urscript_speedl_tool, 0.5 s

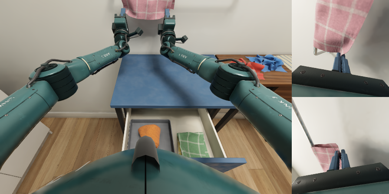R 102 165 699, 0 -46 89, -1 89 46, 8. L -108 160 698, 0 -46 89, 2 89 46, 2. Base. Head 0 48. Camera 593, 0 74 67, 100 0 0

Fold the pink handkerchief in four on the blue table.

speedl(in_tool([0.002, -0.033, -0.065, -0.27, 0.01, 0.00]), a=5) # right
rq_move(243) # right
speedl(in_tool([0.000, -0.030, -0.065, -0.26, 0.00, 0.01]), a=5) # left
rq_move(255) # left
set_base([0.000, 0.000, 0.000])
set_head([0.00, 0.00])
